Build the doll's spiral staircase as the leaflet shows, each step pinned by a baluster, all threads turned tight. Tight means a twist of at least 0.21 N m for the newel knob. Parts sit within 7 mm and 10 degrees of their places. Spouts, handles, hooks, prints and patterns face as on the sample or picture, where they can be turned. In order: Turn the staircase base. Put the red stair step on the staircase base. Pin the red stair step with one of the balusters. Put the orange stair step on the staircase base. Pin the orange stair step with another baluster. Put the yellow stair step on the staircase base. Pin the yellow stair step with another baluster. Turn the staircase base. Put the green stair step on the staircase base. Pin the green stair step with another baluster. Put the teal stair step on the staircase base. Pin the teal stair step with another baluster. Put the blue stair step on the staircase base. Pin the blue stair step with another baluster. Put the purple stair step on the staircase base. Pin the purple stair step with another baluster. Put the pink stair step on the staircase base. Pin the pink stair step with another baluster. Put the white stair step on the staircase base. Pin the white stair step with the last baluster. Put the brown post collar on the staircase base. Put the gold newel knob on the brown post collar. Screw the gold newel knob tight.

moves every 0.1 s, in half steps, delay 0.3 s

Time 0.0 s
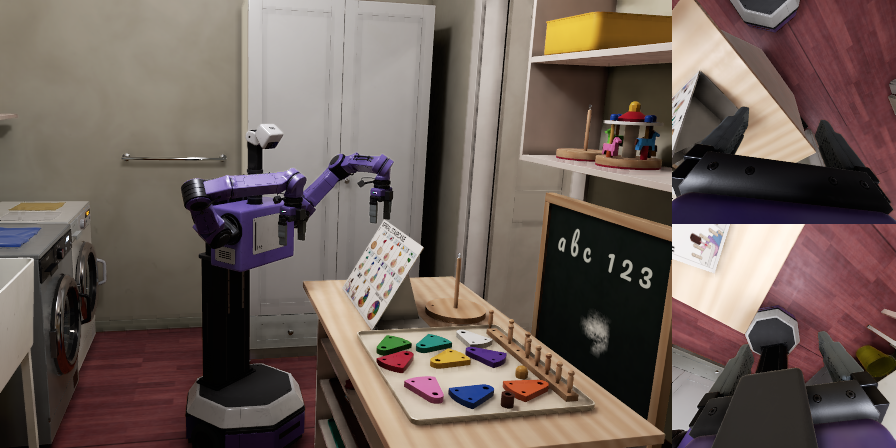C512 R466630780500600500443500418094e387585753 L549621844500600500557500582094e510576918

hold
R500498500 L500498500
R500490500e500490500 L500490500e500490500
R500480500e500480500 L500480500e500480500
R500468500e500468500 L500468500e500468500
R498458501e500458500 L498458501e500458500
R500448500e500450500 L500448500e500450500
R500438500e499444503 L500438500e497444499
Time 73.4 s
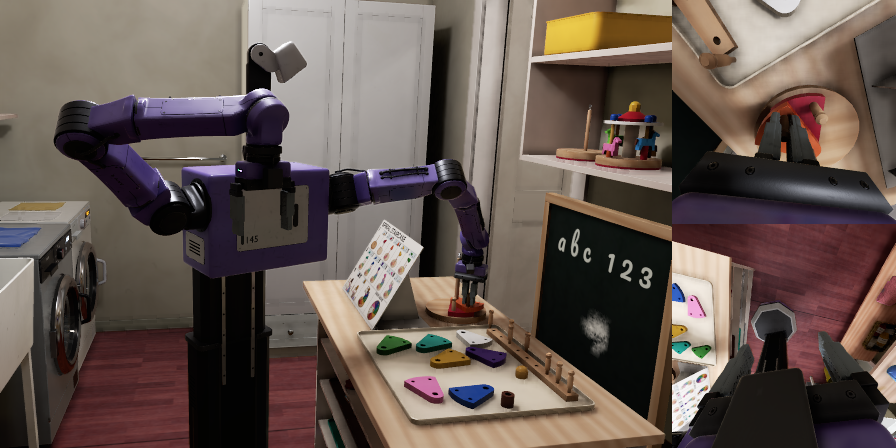C512 R467565534500600500419500441094e384520535 L613661717500600503411498546014e578553660

L498496499
L498478499
L500456500500496500500
L500430500500480500500
L498414499502458499500
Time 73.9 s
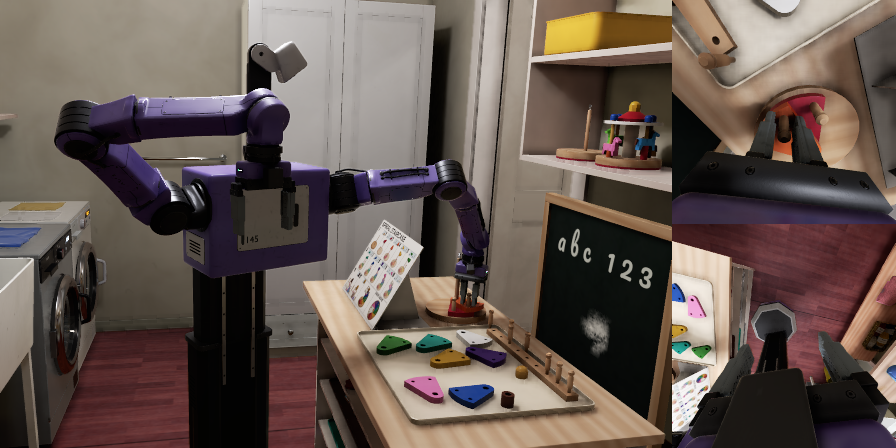C512 R467564534500600500419500441094e384520535 L613661717499600503411498546026e578554660

L494402498504434499500
L490398497504418499500e483456454
L485398496506410500500
L479400494506408500500
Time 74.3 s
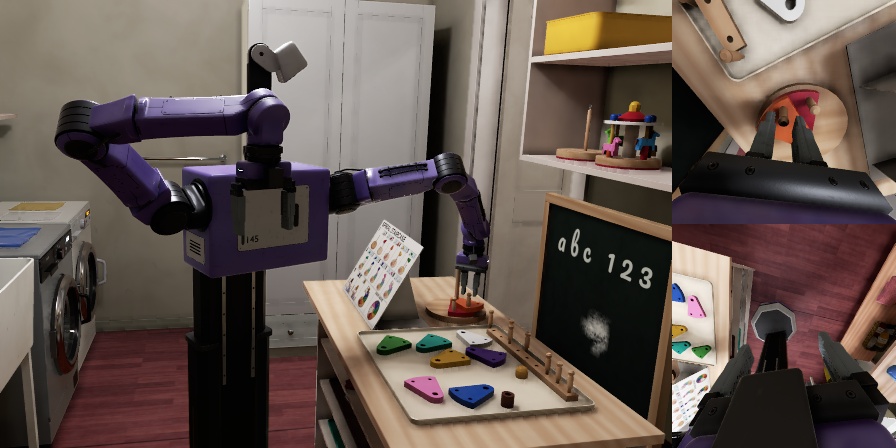C512 R467565534500600500419500441094e384520535 L613651717499600503407498537026e577548657

L469404492506406502500
L457408489506406502500e476462457
L444416483505406503500e473466452
L433422478505408503540e472468449
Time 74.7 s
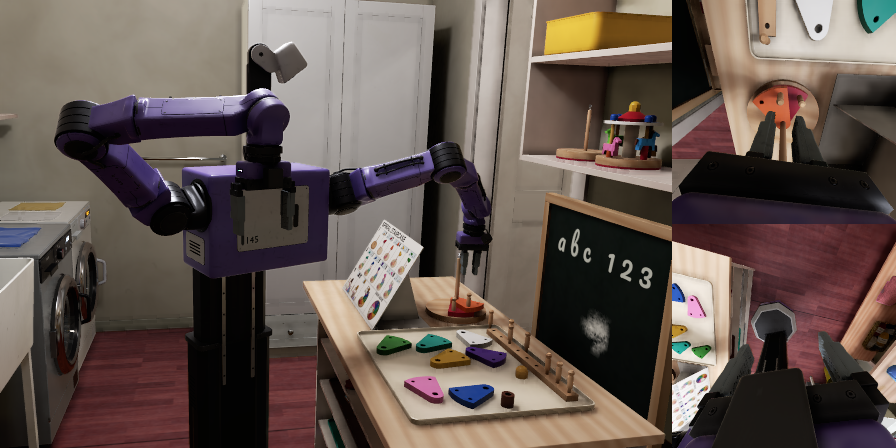C512 R467565534500600500419500441094e384520535 L611633717498600506401499487026e574540649

L424430474503408503540e468466450
L416432472503408505540e467468454
L413434471502406507539e464468457
L411434470502406507500e463470459
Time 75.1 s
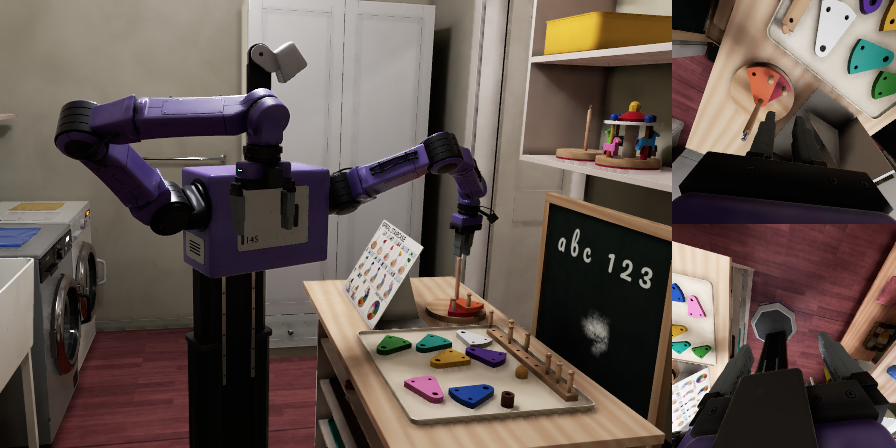C512 R467565534500600500419500441094e384520535 L602618714493600507423499436026e569533641

L413434469502408507500e462470463
L413436469500408508500e463472467
L417440470500408508500e465474474
L421448471498408508500e470478480
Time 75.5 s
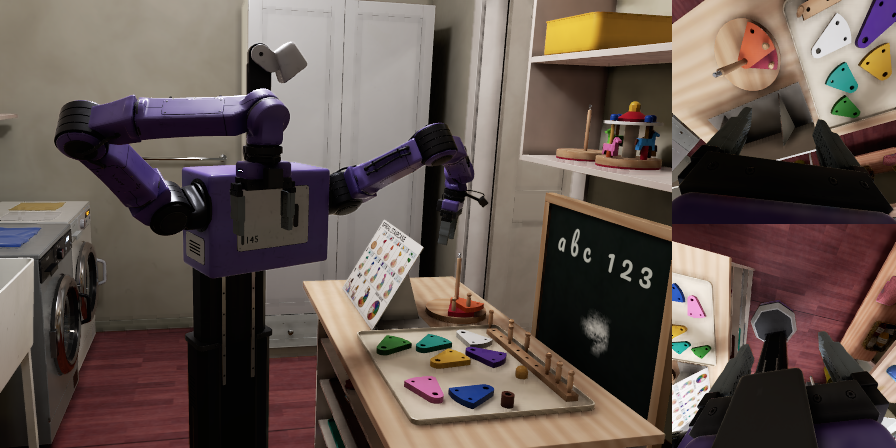C512 R467565534500600500419500441094e384520535 L588606709488599503468499405094e563527633

L434466476498414508500
L447486480498422508500
L466506487498440506500
L484514492499458504500
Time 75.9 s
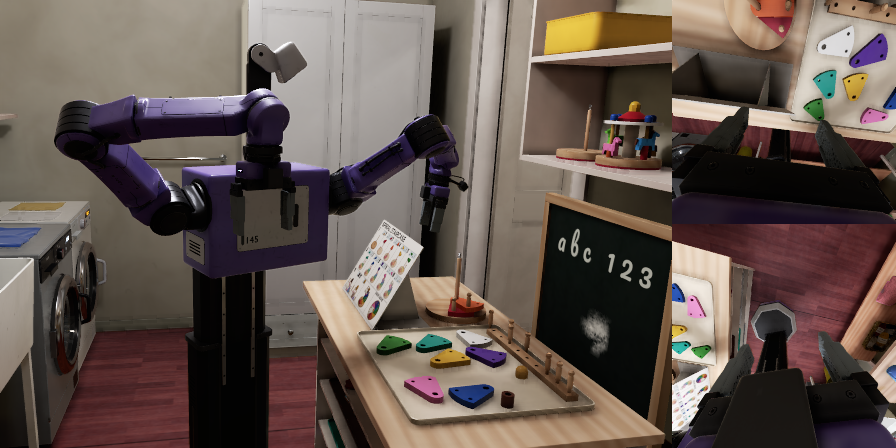C512 R467565534500600500419500441094e384520535 L573596704485599496523500403094e557522628

L495514497499478502500
L498508499499490502500
hold
hold
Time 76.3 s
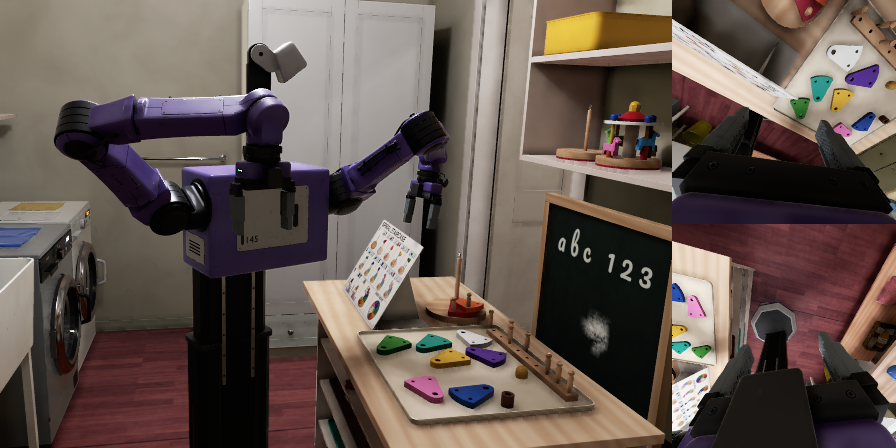C512 R467565534500600500419500441094e384520535 L566595701485598489559500419094e555521628

hold
L500500500 B501500496
B506500484
B512500466
R499502496 L501500494 B517499448
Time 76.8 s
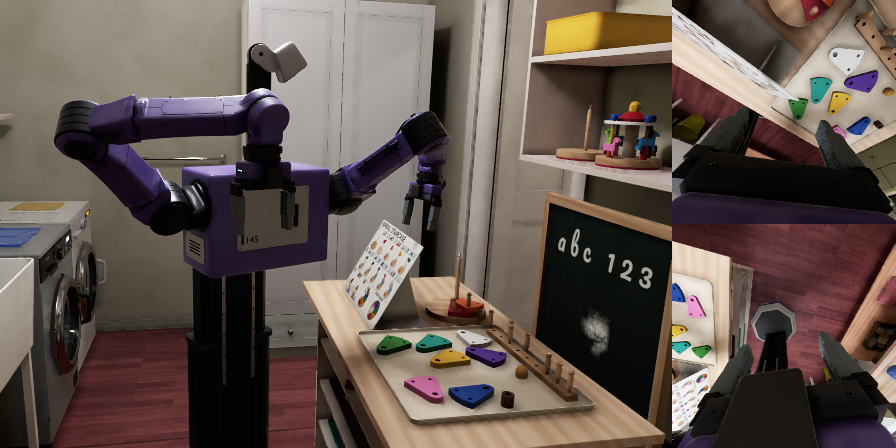C512 R467565534500600500419500441094e384520535 L566596701485598488562500422094e555521628

L503498488 B521499436
B523498431
R496500498 B524499432
B522499437
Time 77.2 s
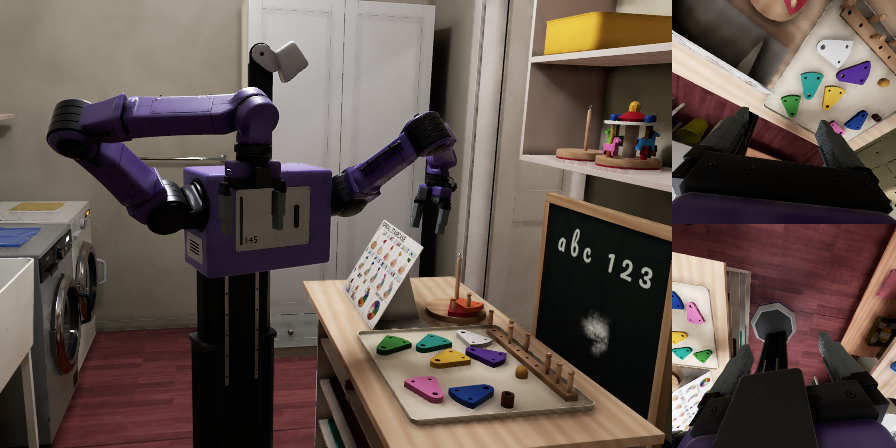C512 R461564530500600500414500448094e378520537 L573596688484598489556500417094e557521616

B518499448
B512499461
L500500506 B506500480
R500498504
